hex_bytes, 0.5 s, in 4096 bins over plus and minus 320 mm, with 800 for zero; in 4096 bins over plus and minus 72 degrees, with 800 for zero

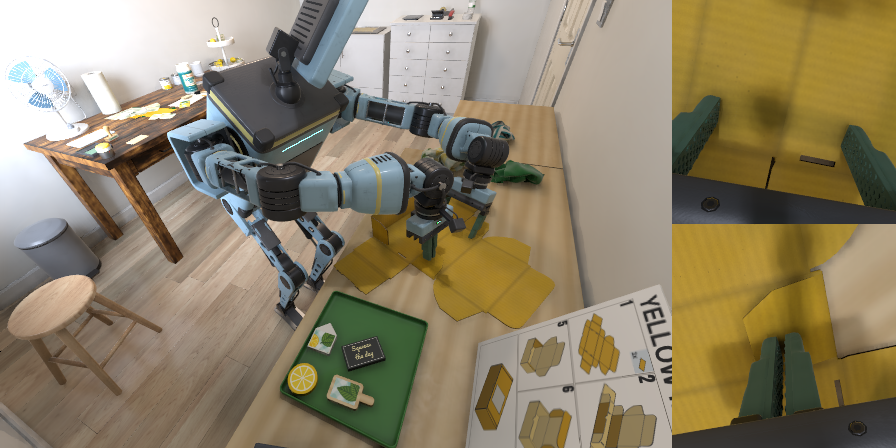R 191 565 518, 8 99 -13, -78 -2 -62, 5. L 292 576 630, -26 94 -22, -64 0 77, 91. Base. Camera 594, -5 66 75, 100 7 0

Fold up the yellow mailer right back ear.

7607C672C8617F559C65580080080080080080029E800800800
